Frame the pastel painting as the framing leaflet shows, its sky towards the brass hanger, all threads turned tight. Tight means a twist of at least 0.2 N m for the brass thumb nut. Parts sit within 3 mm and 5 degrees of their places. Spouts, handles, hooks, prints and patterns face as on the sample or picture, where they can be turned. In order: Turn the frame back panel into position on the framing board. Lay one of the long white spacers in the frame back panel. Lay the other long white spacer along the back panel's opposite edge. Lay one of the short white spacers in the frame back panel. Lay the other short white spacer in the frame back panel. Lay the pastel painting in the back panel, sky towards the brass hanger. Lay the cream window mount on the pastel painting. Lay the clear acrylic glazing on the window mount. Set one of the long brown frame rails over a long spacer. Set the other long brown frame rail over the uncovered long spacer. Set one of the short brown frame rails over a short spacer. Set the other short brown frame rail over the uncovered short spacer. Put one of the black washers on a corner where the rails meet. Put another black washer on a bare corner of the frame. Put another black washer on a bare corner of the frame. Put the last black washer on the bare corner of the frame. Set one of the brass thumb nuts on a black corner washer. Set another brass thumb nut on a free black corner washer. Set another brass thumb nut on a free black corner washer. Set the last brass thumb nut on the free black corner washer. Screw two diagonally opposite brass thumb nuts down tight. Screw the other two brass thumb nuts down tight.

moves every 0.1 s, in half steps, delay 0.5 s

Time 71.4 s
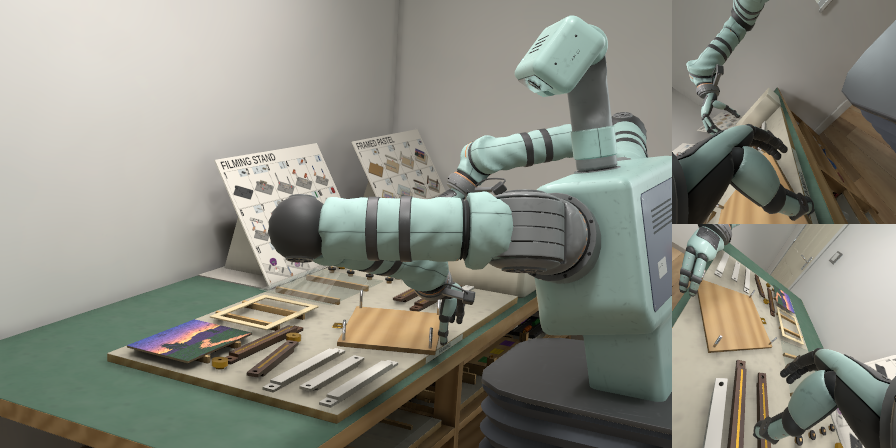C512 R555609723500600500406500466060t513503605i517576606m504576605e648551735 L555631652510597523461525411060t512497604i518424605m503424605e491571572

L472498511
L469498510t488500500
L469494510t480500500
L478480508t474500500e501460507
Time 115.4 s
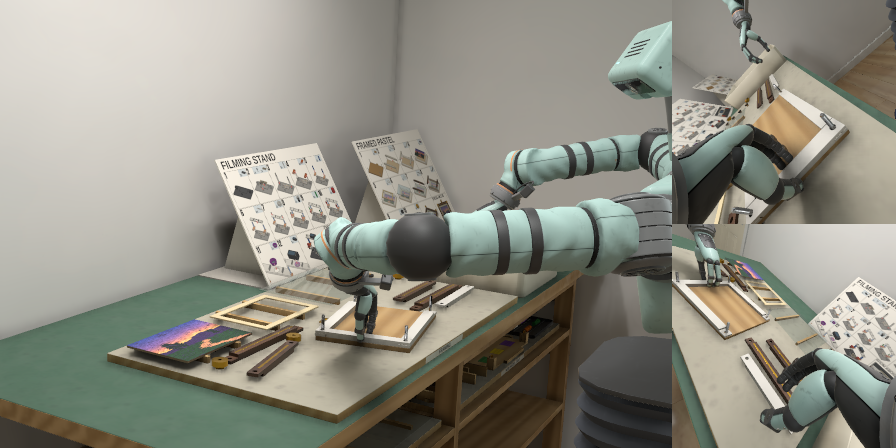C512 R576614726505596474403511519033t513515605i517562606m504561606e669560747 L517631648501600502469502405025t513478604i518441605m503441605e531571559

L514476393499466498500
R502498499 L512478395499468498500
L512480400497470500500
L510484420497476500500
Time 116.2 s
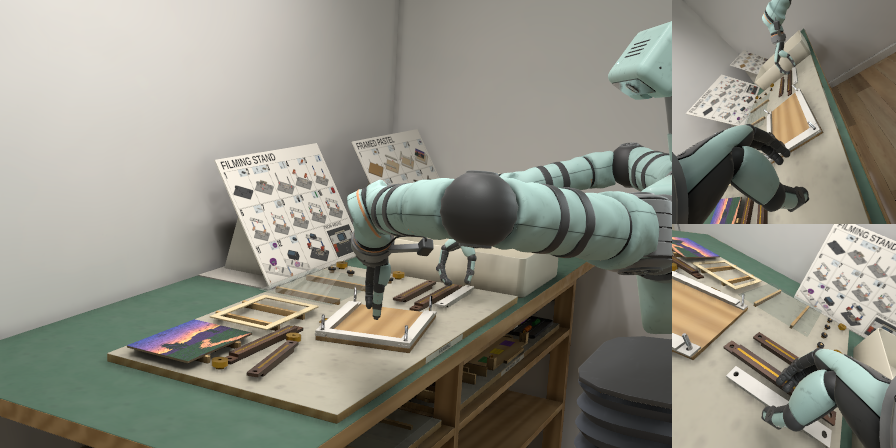C512 R566626723502592460414522546030t513518605i517561606m503561605e657567748 L520611615500600501504501400041t513488604i518433605m503434605e547552526

hold
hold
R503510500500502500500
R501524502
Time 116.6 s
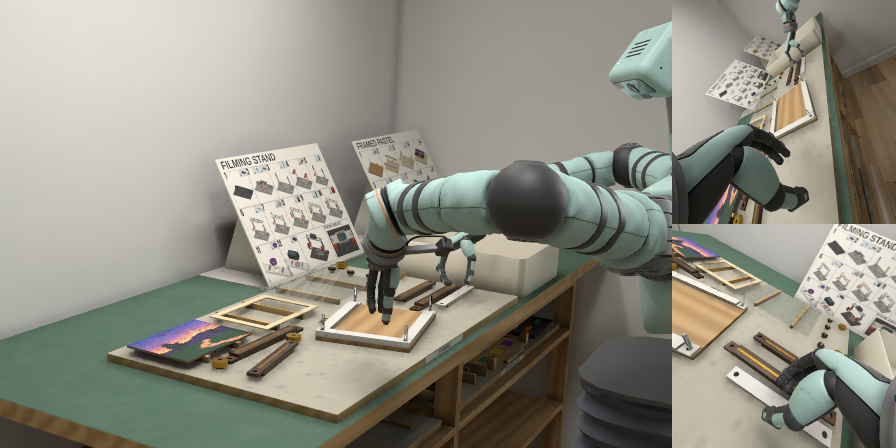C512 R566626723502592460414521546030t513518605i517561606m503561605e657567748 L521608603500600500517500402041t513488604i518433605m503434605e557548517

R501522502
R503514500
R502508499
R503506497
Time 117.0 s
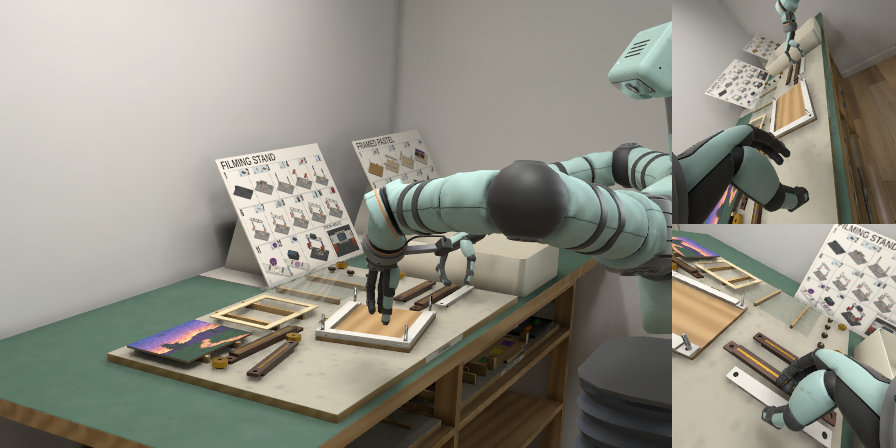C512 R566626723502592460414522546030t513518605i517561606m503561605e657567748 L521608603501600500517500402041t513488604i518433605m503434605e557548517

R506504498m500503501
R507502496
R510502494m500504502
R515502493
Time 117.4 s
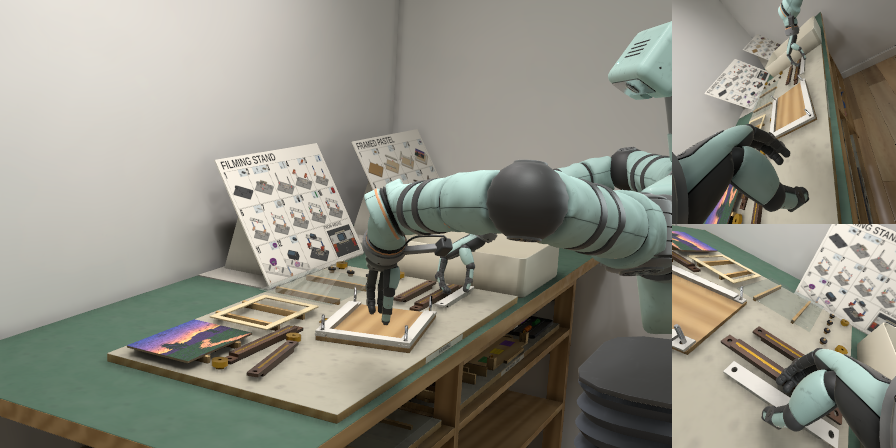C512 R566631724501592460414521546029t513518605i517561606m503559605e657570747 L521608603501600500517500402041t513488604i518433605m503434605e557548517

R516502491
R516502491
R512498495
R506490498m499501501
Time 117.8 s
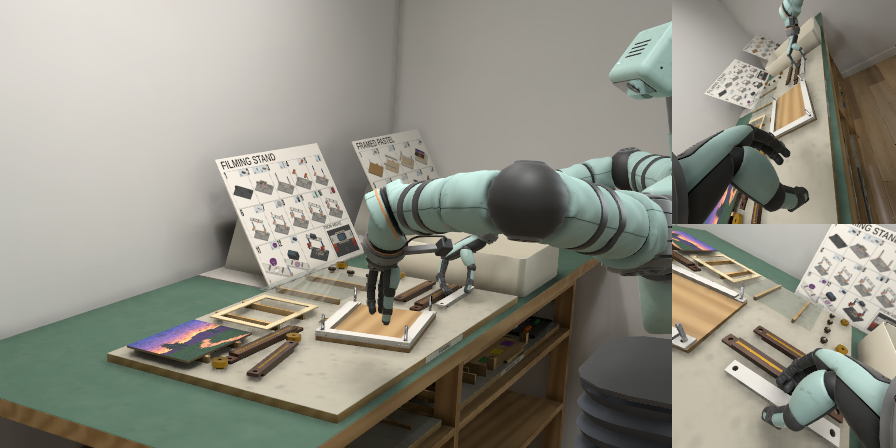C512 R566631723501592460414521547029t513518605i517561606m504559604e657570747 L521608603501600500517500402041t513488604i518433605m503434605e557548517

R502478499m499500501
R502468499m499499500
R502474499m500498499
hold
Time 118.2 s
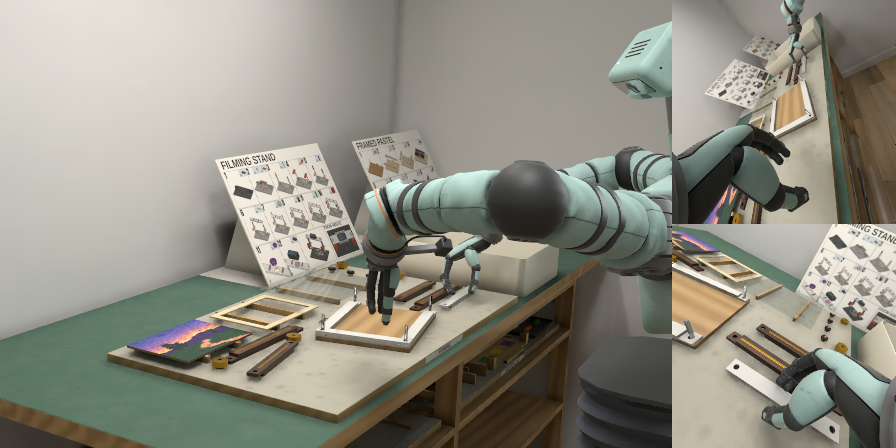C512 R569631722501592461414521547031t513518605i517561606m504562605e659569748 L521608603501600500517500402041t513488604i518433605m503434605e557548517

hold
hold
R503498500
hold
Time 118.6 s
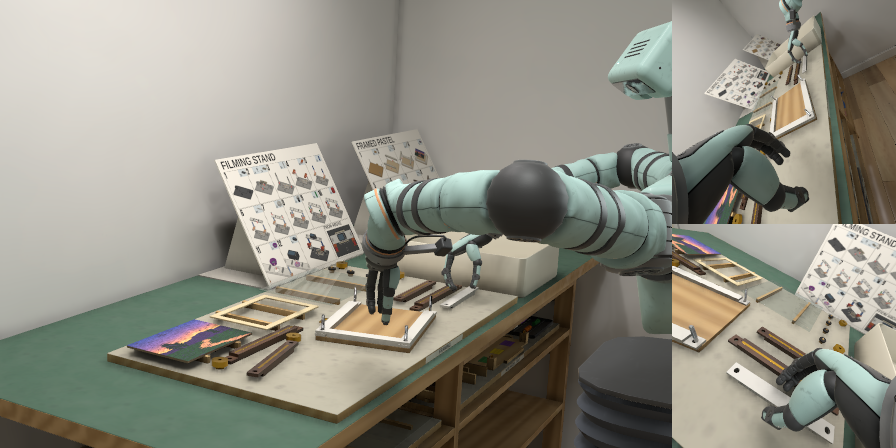C512 R569627722501592460414522546031t513518605i517561606m503562606e660567748 L521608603501600500517500402041t513488604i518433605m503434605e557548517

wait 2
R502500499516498500500
R502502499531496500500
R502504499541496502500e477496498
R500506500545496503500
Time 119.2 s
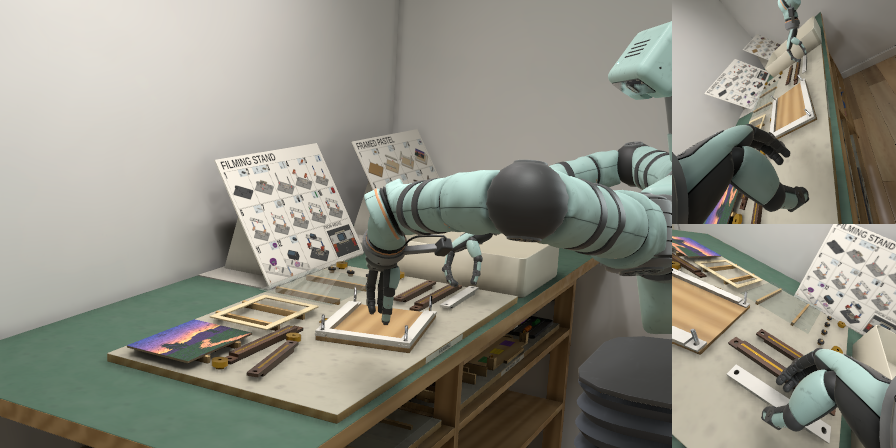C512 R569626722502592460414522546030t513518605i517561606m503561605e660567748 L521608603501600500517500402041t513488604i518433605m503434605e557548517

R500504500538496504500
R502500499527498503500
hold
hold
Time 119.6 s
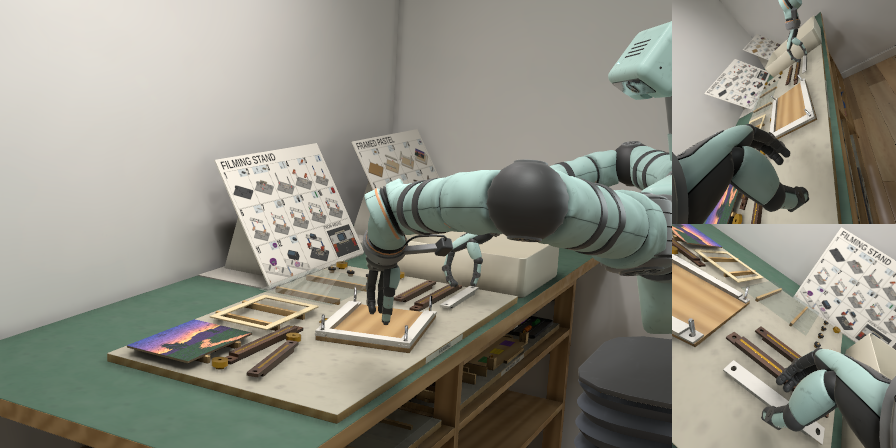C512 R569627722502597475413514548030t513518605i517561606m503561605e658566748 L521608603501600500517500402041t513488604i518433605m503434605e557548517

R503498500
hold
hold
hold
